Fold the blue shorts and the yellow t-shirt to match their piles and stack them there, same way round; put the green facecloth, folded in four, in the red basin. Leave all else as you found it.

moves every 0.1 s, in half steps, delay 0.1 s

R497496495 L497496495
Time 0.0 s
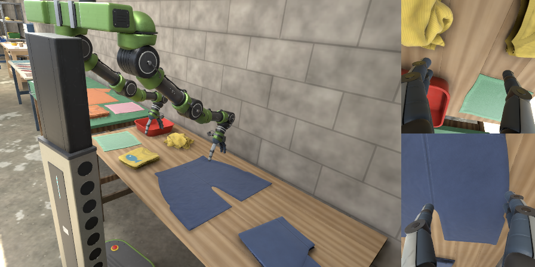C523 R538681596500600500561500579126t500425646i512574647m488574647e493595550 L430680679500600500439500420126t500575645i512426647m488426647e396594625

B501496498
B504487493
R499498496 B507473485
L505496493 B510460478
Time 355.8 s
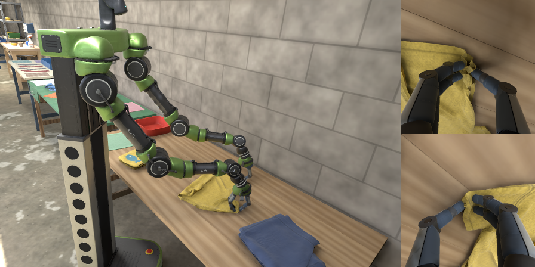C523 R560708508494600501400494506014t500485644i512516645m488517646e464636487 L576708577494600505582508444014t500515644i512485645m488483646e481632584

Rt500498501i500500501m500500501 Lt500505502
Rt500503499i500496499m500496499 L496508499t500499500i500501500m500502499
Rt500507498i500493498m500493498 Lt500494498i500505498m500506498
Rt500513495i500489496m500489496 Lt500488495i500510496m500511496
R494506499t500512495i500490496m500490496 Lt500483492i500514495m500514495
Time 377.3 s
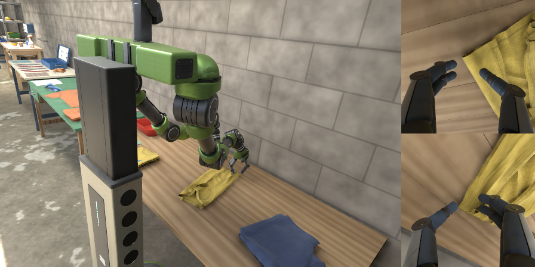C523 R570701584495600500400495493038t500472645i512527647m488527646e522635503 L538701609503600498536497407041t500530645i512471647m488471646e465634567

R497526506499494504500 L502526502
L500512500
L498502498500502500500
R498500498
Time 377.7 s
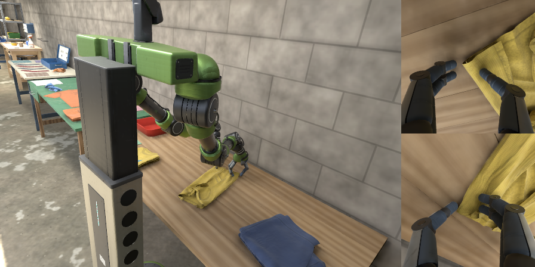C523 R570705585493600499401493490038t500472645i512527647m488527646e523633505 L538705610502600494532494406041t500530645i512471647m488471646e470627572

hold
hold
R500498498
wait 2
R500496500 L496498497
hold
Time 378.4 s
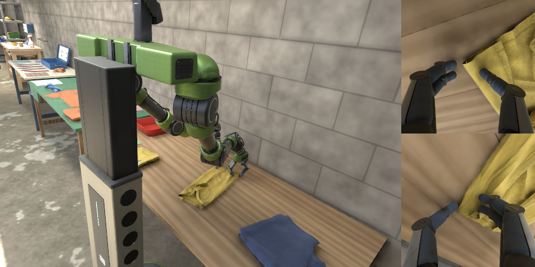C523 R570706585493600499401493490038t500472645i512527647m488527646e523633505 L538705610502600494532494405041t500530645i512471647m488471646e470627572

hold
R498498498
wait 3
R498502498 L498500498
R498506498 L498502498
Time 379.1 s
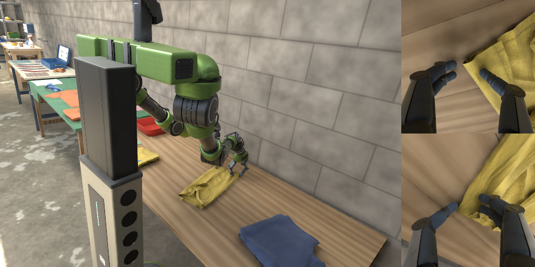C523 R570705585493600499401493490038t500472645i512527647m488527646e523632505 L538706610502600494532494405041t500530645i512471647m488471646e470627572

R498508498 L498506498
R498508498 L498506498
R499510496 L499508496
R499510496 L499508496
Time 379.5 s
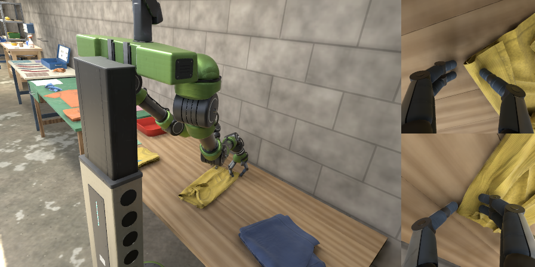C523 R570707585493600499401493490038t500472645i512527647m488527646e523632506 L538707610502600494532494405041t500530645i512471647m488471646e470627573

R498510498 L499508496
R498510498 L499508496
L499506496
hold
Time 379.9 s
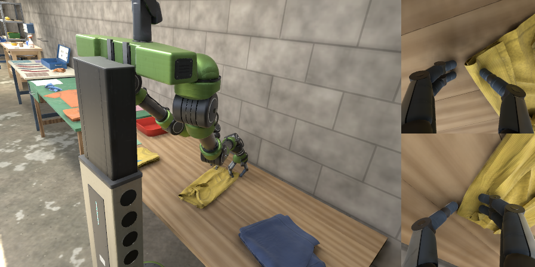C523 R570707585493600499401493490037t500472645i512527647m488527646e523632506 L538707610502600495532494405042t500530645i512471646m488471646e471626573

Rt500499501 L498504498
hold
R496508497t500505499i500495499m500496499 L499506496t500496499i500503500m500503500
R496506497t500512497i500489497m500490498 L499504494t500489498i500508499m500507499
Rt500521493i500482495m500483496 L499504492t500481494i500515497m500514497
R497504495t500524490i500480493m500480494 L500504490t500480493i500517496m500516496
